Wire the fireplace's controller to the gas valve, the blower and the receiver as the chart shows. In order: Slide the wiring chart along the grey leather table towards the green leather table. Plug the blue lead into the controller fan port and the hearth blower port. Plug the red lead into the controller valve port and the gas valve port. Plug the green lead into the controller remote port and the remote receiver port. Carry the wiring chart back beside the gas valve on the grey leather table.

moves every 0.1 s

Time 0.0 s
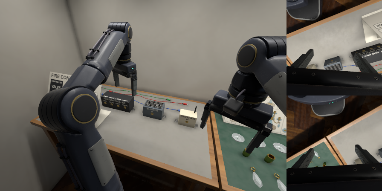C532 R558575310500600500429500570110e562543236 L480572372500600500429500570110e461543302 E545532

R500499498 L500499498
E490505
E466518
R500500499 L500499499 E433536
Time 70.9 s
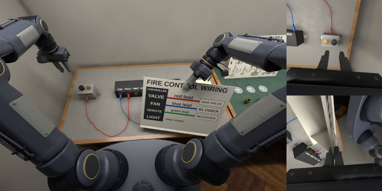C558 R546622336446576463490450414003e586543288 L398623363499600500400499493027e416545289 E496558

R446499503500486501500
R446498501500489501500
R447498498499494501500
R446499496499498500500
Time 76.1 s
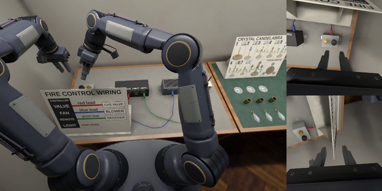C558 R434607341453582467507466406042e527556317 L399623363500600500400500493027e416544289 E496558

hold
hold
hold
hold
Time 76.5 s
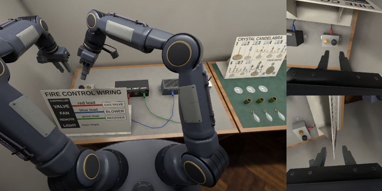C558 R434607341452581467507466406042e527556316 L399623363500600500400500493027e416544289 E496558

hold
hold
hold
hold
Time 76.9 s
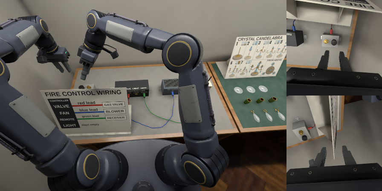C558 R434607341452581467507466406042e527556316 L399623363500600500400500493027e416544289 E496558

done
